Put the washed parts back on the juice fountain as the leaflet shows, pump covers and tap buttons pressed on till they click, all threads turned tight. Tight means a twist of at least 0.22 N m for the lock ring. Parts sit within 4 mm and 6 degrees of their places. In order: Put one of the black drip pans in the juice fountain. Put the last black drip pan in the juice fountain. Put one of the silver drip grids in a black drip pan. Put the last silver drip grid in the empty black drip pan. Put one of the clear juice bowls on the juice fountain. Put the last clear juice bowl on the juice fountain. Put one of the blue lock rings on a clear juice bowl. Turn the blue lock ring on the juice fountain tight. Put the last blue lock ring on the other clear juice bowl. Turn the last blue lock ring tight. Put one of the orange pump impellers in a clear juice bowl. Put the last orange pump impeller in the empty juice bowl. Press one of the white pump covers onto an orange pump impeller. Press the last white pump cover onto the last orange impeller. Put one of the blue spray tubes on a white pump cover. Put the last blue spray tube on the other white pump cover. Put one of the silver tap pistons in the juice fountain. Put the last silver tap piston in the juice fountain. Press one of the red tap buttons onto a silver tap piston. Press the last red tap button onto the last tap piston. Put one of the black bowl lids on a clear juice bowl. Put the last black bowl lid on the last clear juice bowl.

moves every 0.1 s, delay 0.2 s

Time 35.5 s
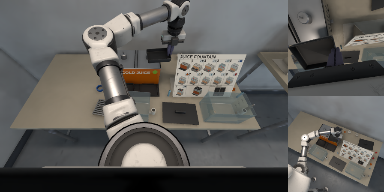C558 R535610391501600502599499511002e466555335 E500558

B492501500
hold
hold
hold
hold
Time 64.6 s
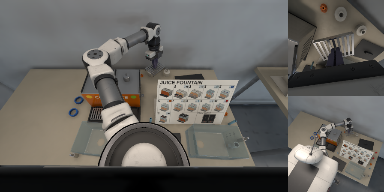C558 R518641394512598486576500565003e457574330 E500558

R502526482500530500500
R502527482500530500500
R502527483500529500500
R502528485500526500500
R501527490500517500500
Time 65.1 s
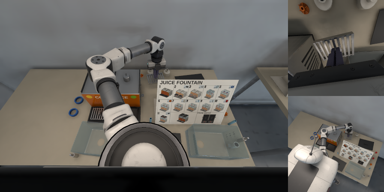C558 R519655384503598482599500513003e457580330 E500558

R500524495500507500500
R500514499500502500500
R500504500
hold
hold
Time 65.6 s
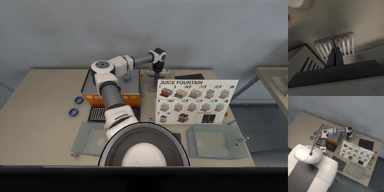C558 R520668379498598482599500486003e459586330 E500558

R500508500
R500515501
R500515501
R500512500501500501500
R500509500
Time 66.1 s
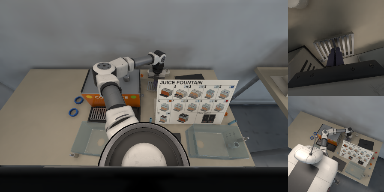C558 R520673379497598482599500486003e459588330 E500558

R501506500
hold
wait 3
R500500500500500500515
hold
hold
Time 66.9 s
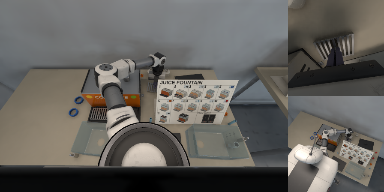C558 R520676380497598482599500486003e460590330 E500558

hold
hold
hold
R500489500
R500478500501500500500
R500473500505500499503
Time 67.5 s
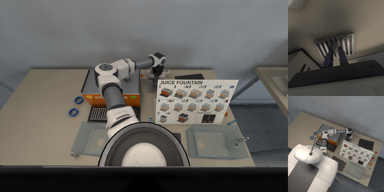C558 R520676380497598482599500486018e460590330 E500558

R499476500509500498500
R499488500511500498500
R500500500511500498500
R501503500507500499500
hold
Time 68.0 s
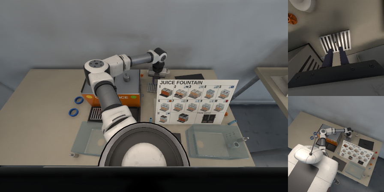C558 R520665380499600494599500486021e453583327 E500558

hold
R499500500500500500500
hold
hold
hold
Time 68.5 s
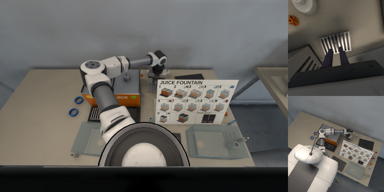C558 R520666380500600500599500486021e451583326 E500558

R500512500
R500523501
R501525501
R501520500
R500511500
hold
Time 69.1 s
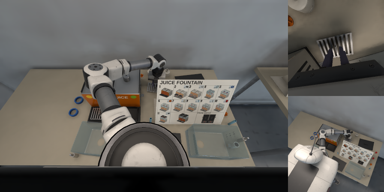C558 R520673380500600500599500486021e453587326 E500558

hold
R500500500500500500479
hold
hold
hold
hold
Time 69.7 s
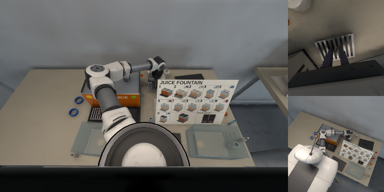C558 R520676380500600500599500486016e453588326 E500558

hold
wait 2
R500490500
R500479500
R500469500
R500466500
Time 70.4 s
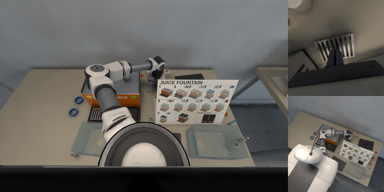C558 R520675380500600500599500486003e453587326 E500558

R500471499e495489498
R500479500e496493498
R500489500
R500496500
hold
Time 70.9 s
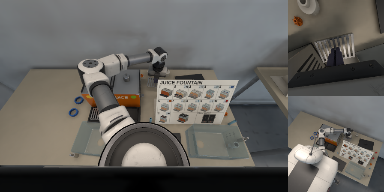C558 R520660380500600500599500486003e450580326 E500558

hold
R500486500
R500470500
R500457500
R500450500
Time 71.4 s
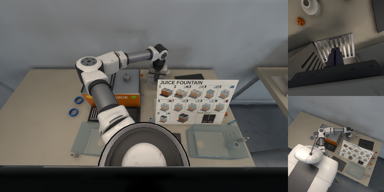C558 R520654380500600500599500486003e450578325 E500558

R500446500
R500446500
R499446499
R497447497
R492450491500499500500
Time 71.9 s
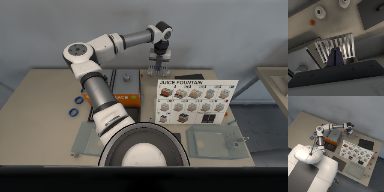C558 R520626380500600500599500486003e449564324 E500558

R485455483
R475466473500498500500
R469478465500497500500
R466490461500497500500
R465500460499497500500
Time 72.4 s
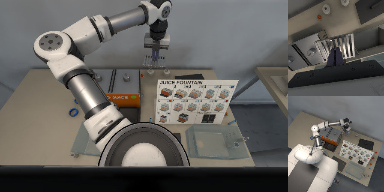C558 R511603370500600501599500488003e442551316 E500558

R464506459499497500500
R464510460499497500500
R465514461499497500500
R467518461500497500500
R468523463500497500500
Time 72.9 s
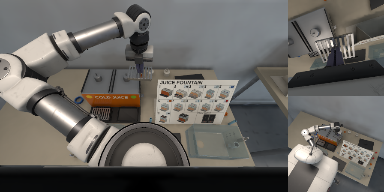C558 R492604349500600501600500494003e423551294 E500558

R469527465499497500500
R474531470499498500500
R479533476500498500500
R485533483
R490532489
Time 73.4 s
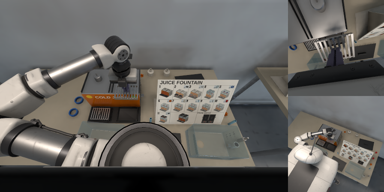C558 R476619330501600501600499499003e412560269 E500558

R494531493
R496532495
R498532498
R500532500500499500500
R501533500
